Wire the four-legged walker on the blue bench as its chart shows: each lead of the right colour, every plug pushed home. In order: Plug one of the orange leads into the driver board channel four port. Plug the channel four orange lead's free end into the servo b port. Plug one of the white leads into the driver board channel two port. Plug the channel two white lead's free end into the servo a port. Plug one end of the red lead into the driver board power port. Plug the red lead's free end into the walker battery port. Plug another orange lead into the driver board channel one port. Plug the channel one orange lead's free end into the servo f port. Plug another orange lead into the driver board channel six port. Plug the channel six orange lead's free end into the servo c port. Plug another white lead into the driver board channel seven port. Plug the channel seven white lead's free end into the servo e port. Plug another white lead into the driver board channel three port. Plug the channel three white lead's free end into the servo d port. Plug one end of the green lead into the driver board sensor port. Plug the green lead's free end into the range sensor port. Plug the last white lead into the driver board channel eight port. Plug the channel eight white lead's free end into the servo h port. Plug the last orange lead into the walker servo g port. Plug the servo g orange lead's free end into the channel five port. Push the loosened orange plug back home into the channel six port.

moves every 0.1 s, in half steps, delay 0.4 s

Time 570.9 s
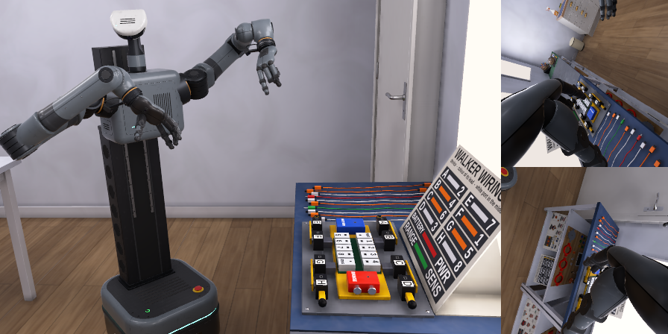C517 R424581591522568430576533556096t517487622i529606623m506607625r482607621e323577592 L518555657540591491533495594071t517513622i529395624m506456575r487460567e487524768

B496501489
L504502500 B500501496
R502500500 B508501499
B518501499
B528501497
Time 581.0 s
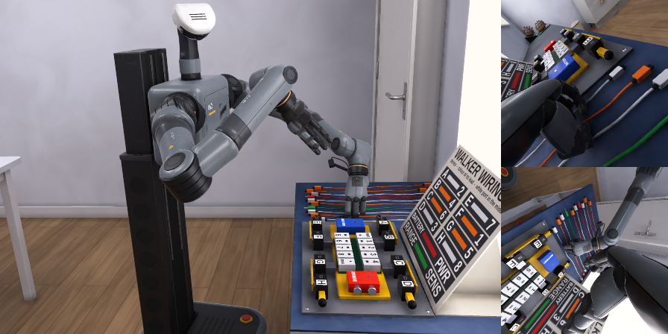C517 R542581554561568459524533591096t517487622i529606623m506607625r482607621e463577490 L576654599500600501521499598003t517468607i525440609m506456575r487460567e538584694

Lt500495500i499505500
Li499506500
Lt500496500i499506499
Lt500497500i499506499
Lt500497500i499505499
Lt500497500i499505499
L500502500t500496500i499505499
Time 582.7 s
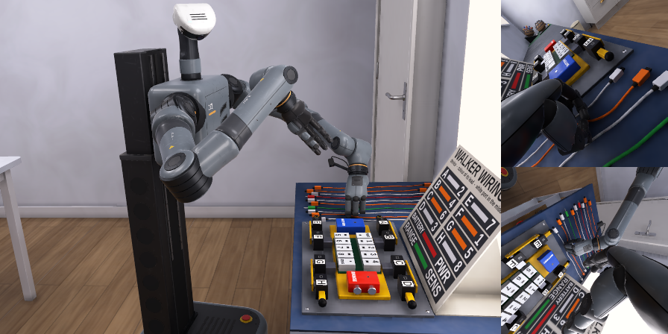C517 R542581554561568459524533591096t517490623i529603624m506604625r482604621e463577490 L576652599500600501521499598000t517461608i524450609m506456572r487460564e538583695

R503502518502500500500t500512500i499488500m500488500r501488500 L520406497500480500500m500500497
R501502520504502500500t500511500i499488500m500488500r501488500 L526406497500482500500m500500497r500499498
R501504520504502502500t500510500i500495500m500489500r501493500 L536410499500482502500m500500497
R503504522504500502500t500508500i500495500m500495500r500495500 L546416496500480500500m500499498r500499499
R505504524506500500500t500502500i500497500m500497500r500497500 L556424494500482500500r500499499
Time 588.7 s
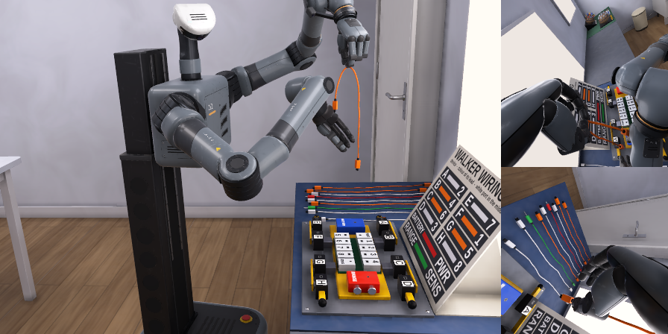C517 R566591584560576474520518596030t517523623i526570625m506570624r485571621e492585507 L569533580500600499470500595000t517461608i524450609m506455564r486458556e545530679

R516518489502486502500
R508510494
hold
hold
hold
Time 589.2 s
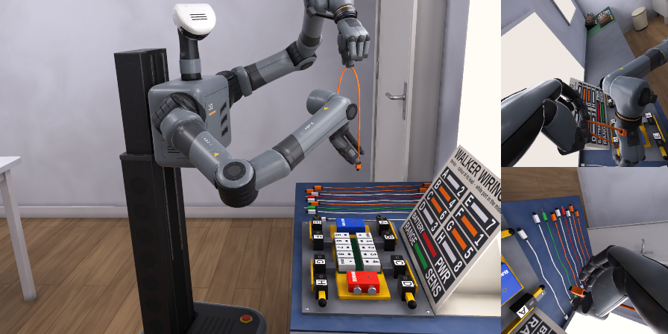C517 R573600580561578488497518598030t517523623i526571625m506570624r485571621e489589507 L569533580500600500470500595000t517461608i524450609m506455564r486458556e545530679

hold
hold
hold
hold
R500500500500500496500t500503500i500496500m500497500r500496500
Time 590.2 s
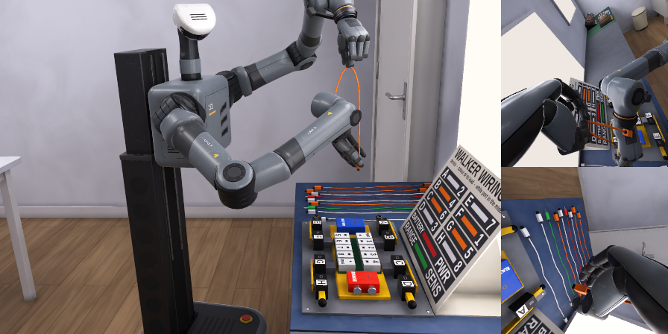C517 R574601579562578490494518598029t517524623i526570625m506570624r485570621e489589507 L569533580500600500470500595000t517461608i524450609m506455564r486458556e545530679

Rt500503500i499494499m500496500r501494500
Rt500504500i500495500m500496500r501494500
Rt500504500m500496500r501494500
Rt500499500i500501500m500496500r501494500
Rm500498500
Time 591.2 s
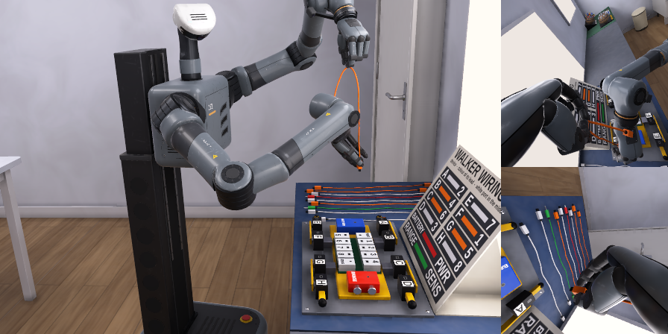C517 R575601579564576490493518598011t517530624i524558625m506558625r487552621e488590507 L569533580500600500470500595000t517461608i524450609m506455564r486458556e545530679

Rt510530485i498474487
Rm500487494
R500500496t510528486i498475488m500488494 L500500498
R497502476504506500500t510525488i498477489m500490495 L499506480
R494506452512512502500 L500514458
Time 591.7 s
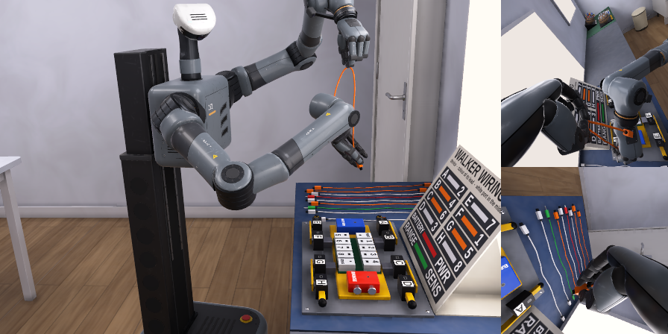C517 R575601579564576490493518598002t513539621i524557625m506558624r487552621e488590507 L569533580500600500470500595000t517461608i524450609m506455564r486458556e545530679

R491508428518516503500t510520492i498480491m500492496 L502524442e506498460
R489508414520518505500 L506532434e506500456
R489508408522520505500t506524490i498480492m500493497r500499500 L511540432
R488510404524522503500 L516546433
R488510402524522503500t506528487i498477490m500492496r500499500 L518550433
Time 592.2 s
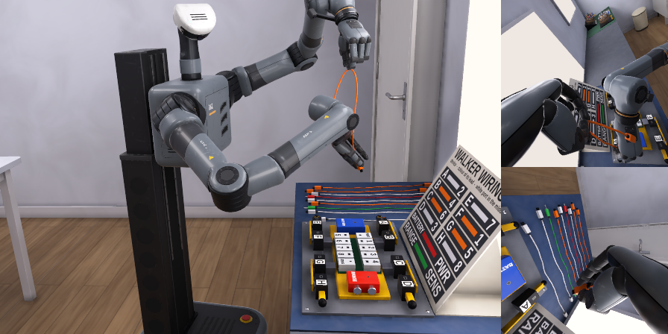C517 R574601574563577491498514599002t514539621i524557625m506557624r487552621e484591505 L569535576500600500470500595000t517461608i524450609m506455564r486458556e545531675

R488510400522522505500t508531484i498475488m500490495r500498500 L518554433
R486510400524522505500t509534482i498473487m500488494 L516552433
R486510400524522505500 L518552433
R488510402522522505500e462514503 L515548431
R488512402522522505500t510533482i498473487e468516505 L511546430
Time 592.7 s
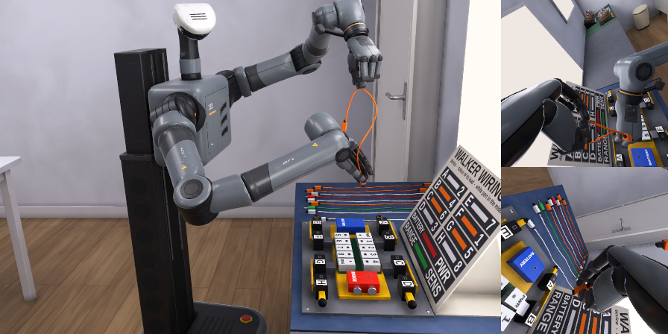C517 R571604549559581497517492598002t513539622i524557626m506557624r487551621e465595498 L572546557500600500470500595000t517461608i524450609m506455564r486458556e547533661

R488524406522520505500 L507552430
R489540414520518505500 L503560432
R492562440514514503500 L502574448e488526458
R495578466508510502500 L501584470e499532480
R497578486 L500580490e506534502
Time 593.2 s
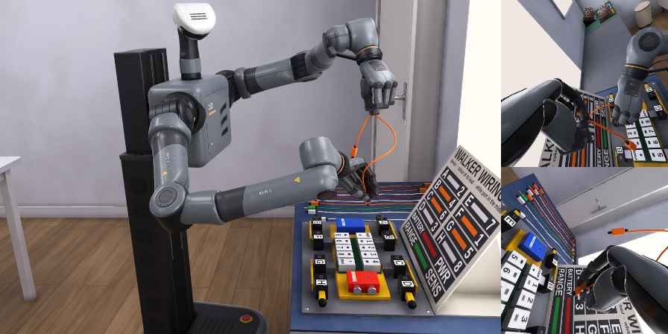C517 R567607521554584504537471588000t510541621i524557625m506557624r487549621e453599498 L577560538499600500470500595000t517461608i524450609m506455564r486458556e546538643

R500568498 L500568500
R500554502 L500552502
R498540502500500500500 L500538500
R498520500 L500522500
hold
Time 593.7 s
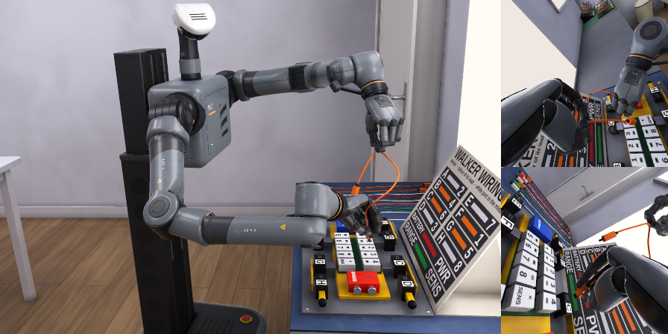C517 R565624507553584509547462579000t506542620i524553625m506557625r487549621e448605502 L577580526500600500470500595000t517461608i524450609m506455564r486458556e543546634

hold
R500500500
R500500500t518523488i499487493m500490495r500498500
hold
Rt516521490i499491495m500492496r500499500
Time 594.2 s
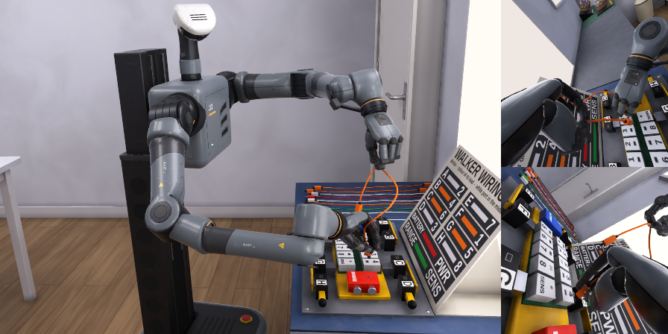C517 R565633507553584509547462579000t503545618i524550623m506556624r487549621e448608505 L577589526500600500470500595000t517461608i524450609m506455564r486458556e544550635

Rt513510497i500502500m500500499r500505500
Rt513488505i502520504m500510501r499512500
Rt511474507i502523504m500512501r498519500
Rt512470508i503528504m500512501
Rt510477504i502519501m500510501r499510500
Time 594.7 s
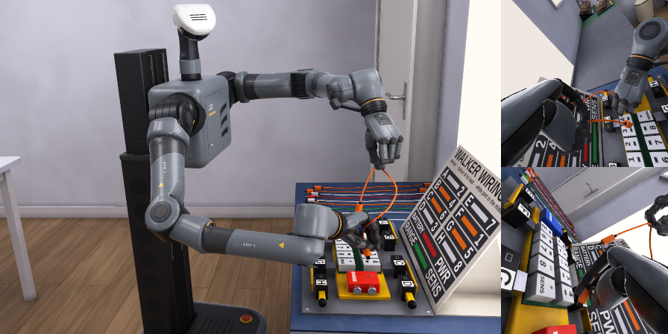C517 R565633507553584509547462579000t501551616i523541620m506552623r487549622e448608505 L577589526500600500470500595000t517461608i524450609m506455564r486458556e544550635

Rt507491502i501508501
Rt504499500i500500501
Rt501503500i500497500
Rt500503500
Ri500499500
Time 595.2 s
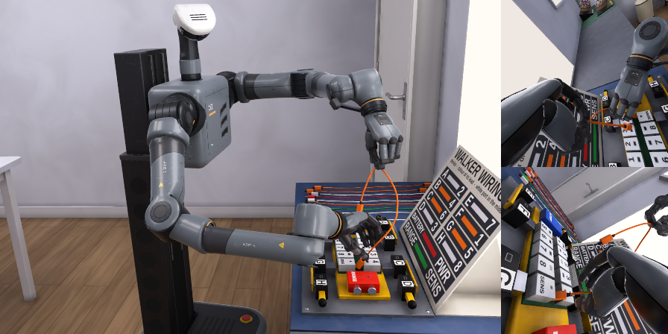C517 R565633507553584509547462579029t513523623i526570624m506567624r485569621e448608505 L577589526500600500470500595000t517461608i524450609m506455564r486458556e544550635

Rt500501500
R498494500
R490478502
R482462503
R474446503 L498494500
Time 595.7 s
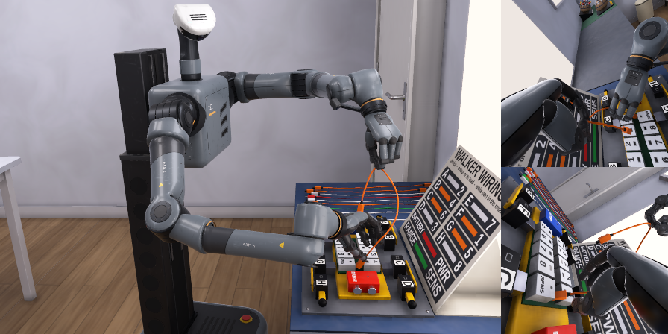C517 R565633507553584509547462579031t517523624i526570625m506570624r485570621e448608505 L577589526500600500470500595000t517461608i524450609m506455564r486458556e544550635

R466432505 L498490498
R462420505e469476485 L496484494
R460414508e471474485 L494478494
R462412513498498500500e473470483 L494472492
R467416527494496500500 L494466490
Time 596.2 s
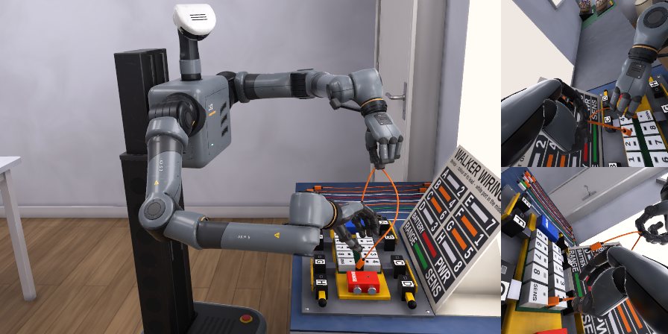C517 R562625507553584509548462579030t517523624i526570625m506570624r485570621e444606502 L577589526500600500470500595000t517461608i524450609m506455564r486458556e544550635

R480430553490496500500 L492460490
R495448576484494499500 L492454490
R509468592480492499500 L492448494
R518482599478490499500 L490444496
R520488599476490499500e547470482 L492444502
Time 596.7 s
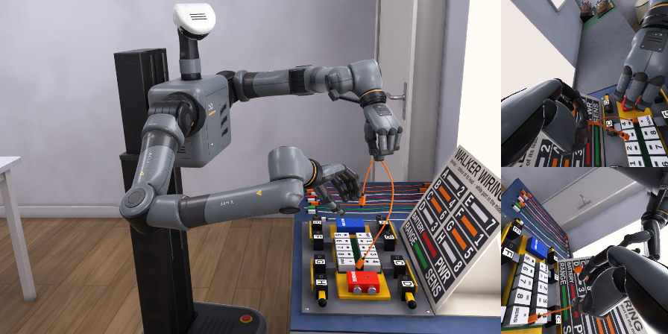C517 R551602511553585507547464581030t517523624i526570625m506570624r485570621e436597498 L576582524500600500470500595000t517461608i524450609m506455564r486458556e543547632

R520488599478492497500e560474488 L490444508
R520488599478492497500e572474491 L491446516
R520488601478490499500e586474497 L493450524
R522490601478490499500e596478506 L495454534
R522490601478490497500e603486518 L494458540
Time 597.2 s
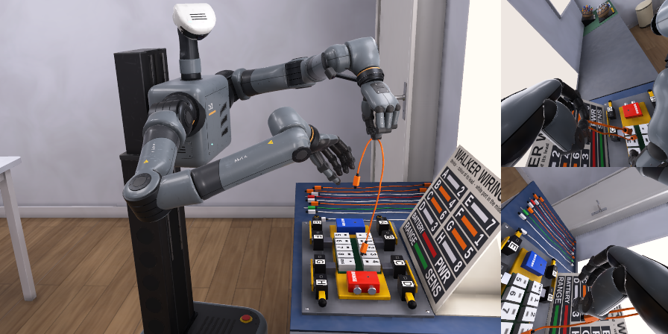C517 R553594535553584494541481589030t517523624i526570625m506570624r485570621e443588492 L573568522500600500470500595000t517461608i524450609m506455564r486458556e540540629

R520490599478490497500 L496462546500502502500
R518490593480492499500 L496466552
R515490581482492499500 L496470556e514486552
R513492570484494499500 L496472558
R510494554488494498500 L496474560
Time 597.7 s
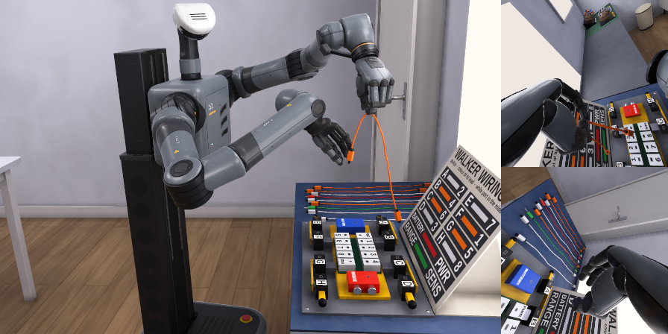C517 R558591559556581481534498594030t517523624i526570625m506570624r485570621e467582493 L571556529500600499470501595000t517461608i524450609m506455564r486458556e542534636

R505496536492496500500 L496476560502500500500
R503498518 L498476558
L498474558
L496476558
L496476560
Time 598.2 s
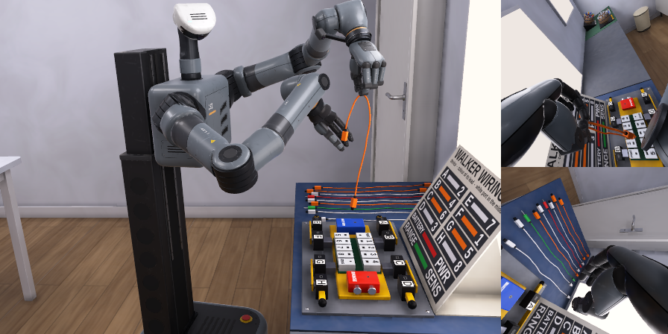C517 R563589582559575470527517595030t517523624i526570625m506570624r485570621e490577502 L570546546500600499471501596000t517461608i524450609m506455564r486458556e546532651

L498476558e496492548
L498478556e494490544
L498480548
L498482542
L499486536
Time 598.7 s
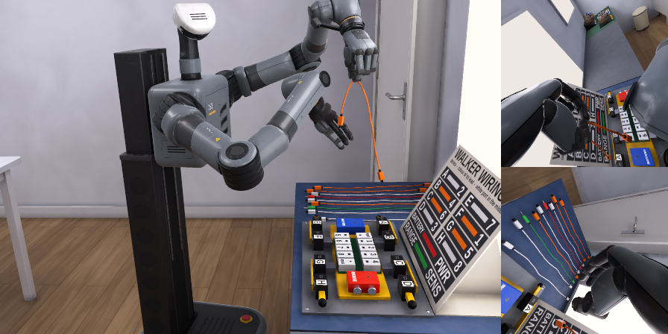C517 R563588584559575469527518595030t517523624i526570625m506570624r485570621e493577504 L569540562500600499471501596000t517461608i524450609m506455564r486458556e547532665

L499486532
L499488526
L499492518
L498494512
L500496508
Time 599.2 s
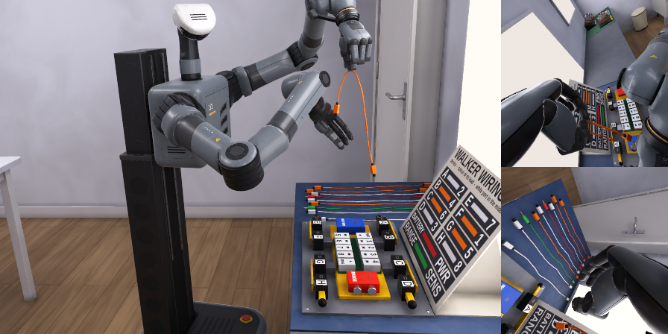C517 R563588584559575469527518595030t517523624i526570625m506570624r485570621e493577504 L569535575500600500471500596000t517461608i524450609m506455564r486458556e545530675

hold
hold
hold
hold
hold
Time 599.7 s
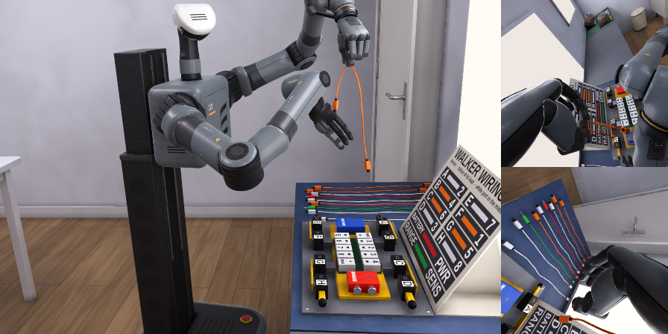C517 R563588584559575469527518595030t517523624i526570625m506570624r485570621e493577504 L569533580500600500471500596000t517461608i524450609m506455564r486458556e545530678

hold
hold
hold
hold
hold
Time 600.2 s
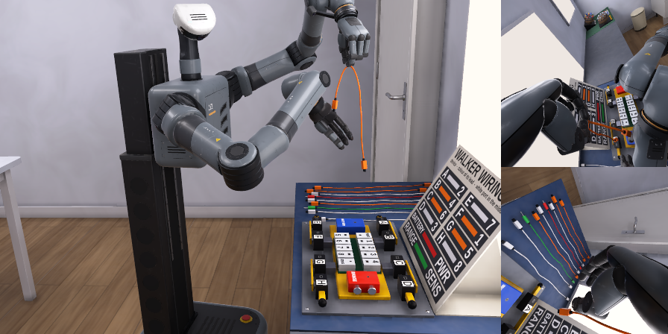C517 R563588584559575469527518595030t517523624i526570625m506570624r485570621e493577504 L569533580500600500471500596000t517461608i524450609m506455564r486458556e545530678

hold
hold
hold
hold
hold
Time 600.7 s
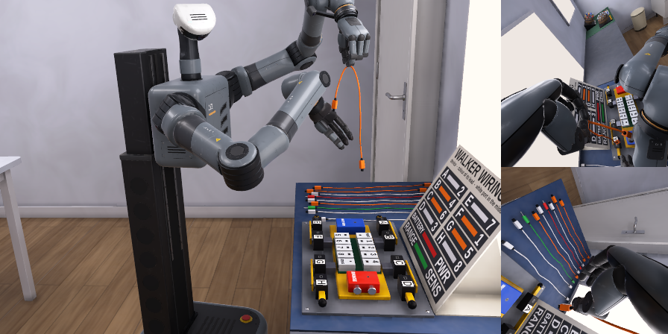C517 R563588584559575469527518595030t517523624i526570625m506570624r485570621e493577504 L569533580500600500471500596000t517461608i524450609m506455564r486458556e545530678

hold
hold
hold
hold
hold
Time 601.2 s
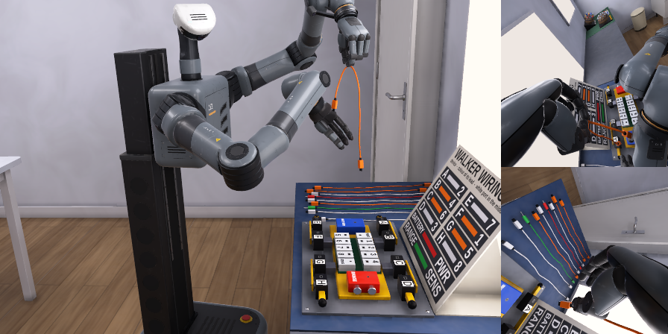C517 R563588584559575469527518595030t517523624i526570625m506570624r485570621e493577504 L569533580500600500471500596000t517461608i524450609m506455564r486458556e545530678

hold
hold
hold
hold
R518516489494494502500 L500500502500506500500
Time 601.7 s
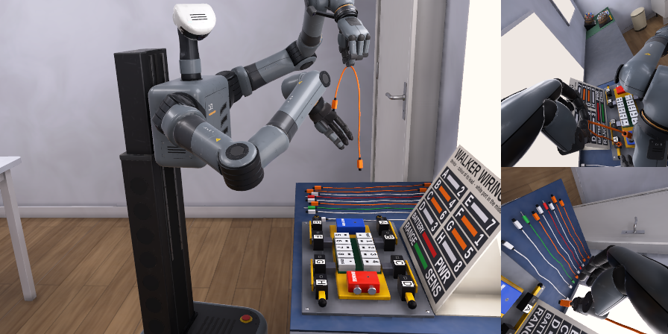C517 R563588584559575469527518595030t517523624i526570625m506570624r485570621e493577504 L569533580500600500471500596000t517461608i524450609m506455564r486458556e545530678

R537534481488486506500 L500500504500514500500
R547544476484484509500 L504500504500518500500
R549546474484484509500 L506500506500520500500
R541538478486486507500 L504500508500524500500
R529528485490490504500 L502500508500526500500
R516514491494494502500 L502498506500524500500
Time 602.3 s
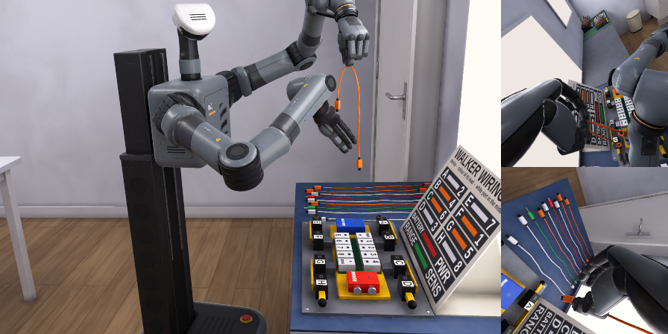C517 R567592582558575469521523595030t517523624i526570625m506570624r485570621e493578505 L569533580500600500476500597000t517461608i524450609m506455564r486458556e545531678

L502500504500520500500
L502500504500516500500
L500500504500512500500
hold
hold
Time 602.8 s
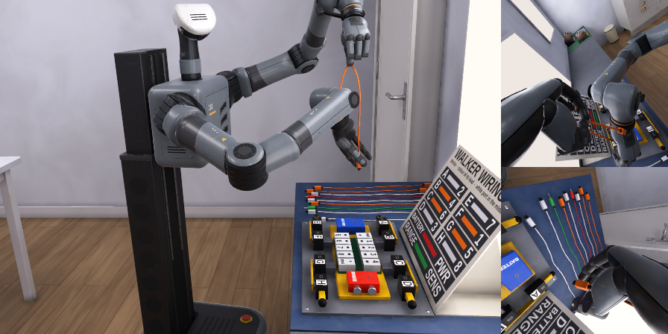C517 R577601577558575467509534594030t517523624i526570625m506570624r485570621e496578507 L570533582500600500498500600000t517461608i524450609m506455564r486458556e546533676

L500498500
hold
hold
hold
hold
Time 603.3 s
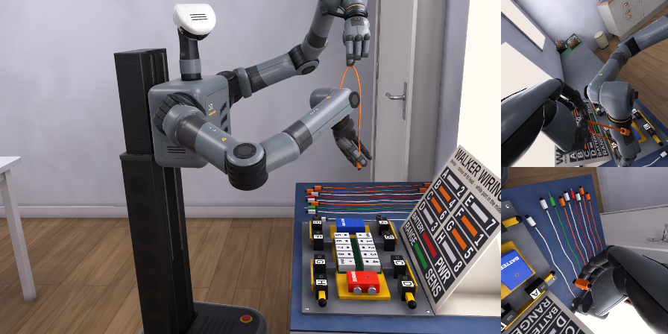C517 R577601577558575467509534593030t517523624i526570625m506570624r485570621e496578507 L570533583500600500507500600000t517461608i524450609m506455564r486458556e547534675

hold
hold
R494500506500506498500
R490498510500512494500
R492496508
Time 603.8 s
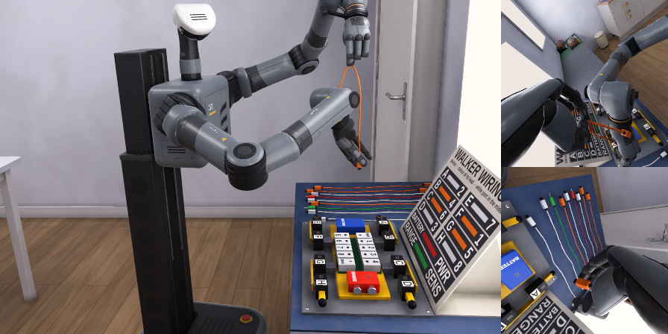C517 R577601577558575467509534593030t517523624i526570625m506570624r485570621e496578507 L570533583500600500507500600000t517461608i524450609m506455564r486458556e547534675

R496498502
hold
hold
Rt500503500i500496500m500498500r500496500
R498498500502500498500t500506500i499494500m500495500r501494500
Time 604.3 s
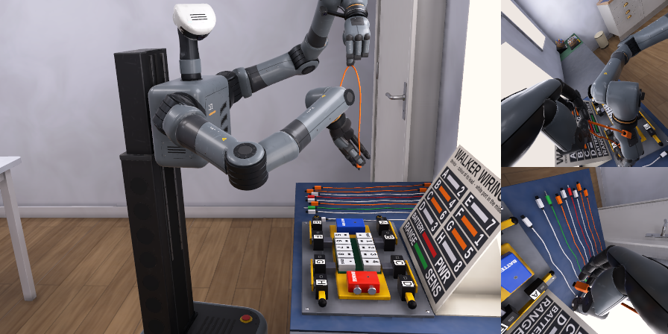C517 R576600578558573464515534593030t517523624i526570625m506570624r485570621e496578507 L570533583500600500507500600000t517461608i524450609m506455564r486458556e547534675

Ri499494500r501494500
R500498500t500505500i499494500m500495500r501494499
Rt500505500i499494500m500495500r501494499
Rt500505500i499494500m500495500r501494500
Rt500505500i499493500m500495500
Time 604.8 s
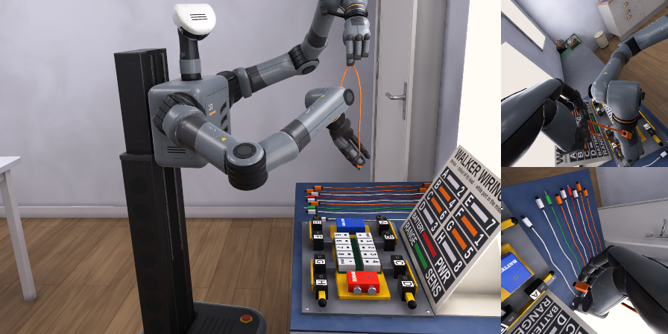C517 R576601578558573464515534593027t517525624i525568625m506569624r486568621e495578507 L570533583500600500506500600000t517461608i524450609m506455564r486458556e547534675

Rt500505500i499493499m500495500r500495500
Rt500500499i500498499m500495500r500494500
Rt500500499m500497500
Rt502518494i499489496m500497498r500496500
Rt504533487i498480493m500495497
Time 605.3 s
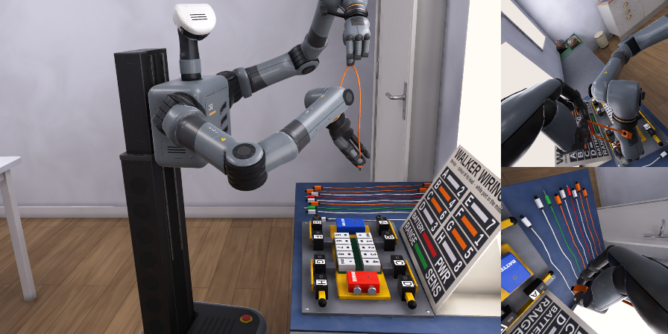C517 R576600578559573465515533593010t517533624i525559626m506560625r486558621e495578507 L570533583500600500506500600000t517461608i524450609m506455564r486458556e547534675

Rt506541479i498474488m500491495
Rt508536481i498472486r500499500
Ri497469484m500491495r500498500
Ri497468484m500490495
hold
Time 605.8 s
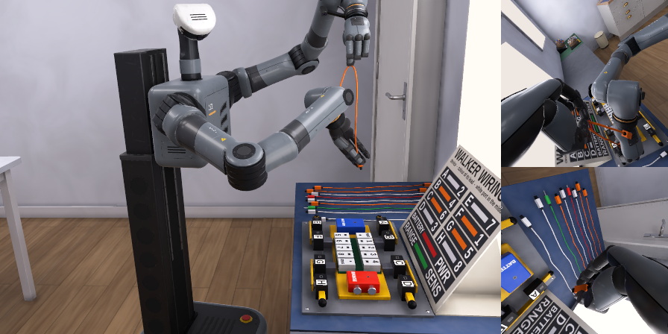C517 R576600578559573465515533593004t516536623i524557625m506556624r487552621e495578507 L570533583500600500506500600000t517461608i524450609m506455564r486458556e547534675

hold
hold
R495502476508502500500t512533483 L499506478e501496486
R492504448516508501500 L498514456e503494470
R489506426522512503500 L500524438e504498460
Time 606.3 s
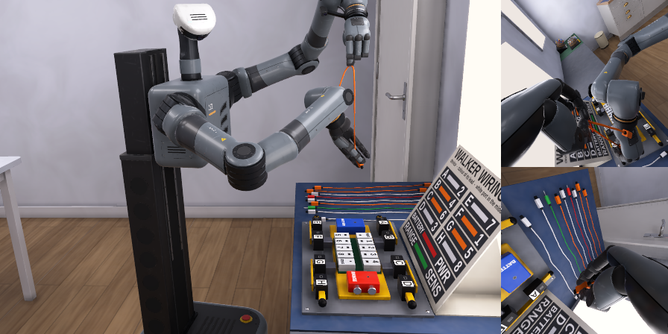C517 R575600578559573465515533593000t513541622i524558626m506555623r487549621e495578507 L570533583500600500506500600000t517461608i524450609m506455564r486458556e547534675

R489508414528514503500 L505532430
R489508408530514501500 L509538428
R488508404530516501500 L511544428
R486510402532516503500t512533482i497467483m500492496 L513548429
R486510400532516503500 L515550429
